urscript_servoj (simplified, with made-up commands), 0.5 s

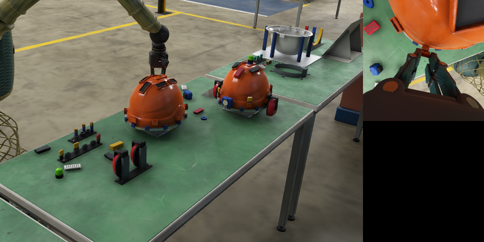R joints 134 13 8 93 -21 -44 111, 809 -268 146, 0 0 -100, -99 15 0, 21. Torso joints 586. Base. Camera 242 -2090 875, 32 84 -43, 94 -33 5
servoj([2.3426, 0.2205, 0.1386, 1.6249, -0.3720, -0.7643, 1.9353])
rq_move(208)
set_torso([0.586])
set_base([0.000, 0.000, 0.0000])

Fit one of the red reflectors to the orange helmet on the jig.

servoj([2.3304, 0.2180, 0.1355, 1.6254, -0.3711, -0.7489, 1.9345])
rq_move(255)
set_base([0.000, 0.000, -0.0004])
